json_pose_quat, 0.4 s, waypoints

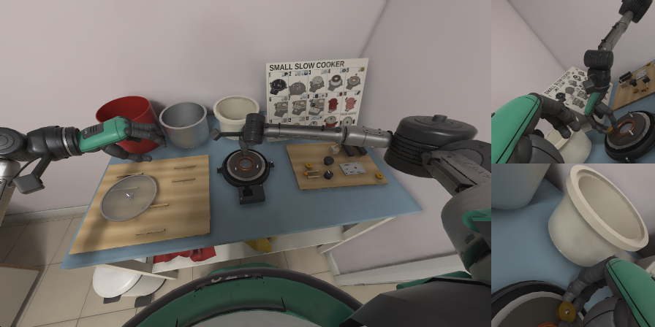R 519 -81 50, 0 -1 -100, 100 -7 0, 17, tips 14 31 124, 23 65 125, 6 62 124, -10 43 56, -22 42 51. L 426 174 198, 20 -54 -81, -27 77 -58, 46, tips 15 -16 125, 24 -77 125, 6 -77 125, -10 -40 66, -21 -39 60. Base. Head -9 48. Camera 102 -13 513, 61 -10 -79, -16 -99 1
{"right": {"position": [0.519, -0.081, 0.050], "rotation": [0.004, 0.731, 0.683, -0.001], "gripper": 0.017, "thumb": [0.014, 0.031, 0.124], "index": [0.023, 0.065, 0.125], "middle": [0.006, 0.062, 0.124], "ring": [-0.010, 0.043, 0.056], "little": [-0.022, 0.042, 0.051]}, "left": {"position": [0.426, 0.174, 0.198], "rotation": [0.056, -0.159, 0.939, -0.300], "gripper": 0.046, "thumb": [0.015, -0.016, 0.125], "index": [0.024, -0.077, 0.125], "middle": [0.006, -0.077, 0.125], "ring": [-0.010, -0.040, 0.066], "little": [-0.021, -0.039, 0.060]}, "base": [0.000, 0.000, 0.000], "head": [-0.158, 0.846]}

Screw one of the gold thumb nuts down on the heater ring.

{"right": {"position": [0.520, -0.079, 0.051], "rotation": [0.007, 0.918, 0.397, -0.001], "gripper": 0.002, "thumb": [0.017, 0.045, 0.120], "index": [0.022, 0.059, 0.123], "middle": [0.006, 0.059, 0.123], "little": [-0.021, 0.042, 0.051]}, "left": {"position": [0.426, 0.175, 0.197], "middle": [0.006, -0.076, 0.125]}}
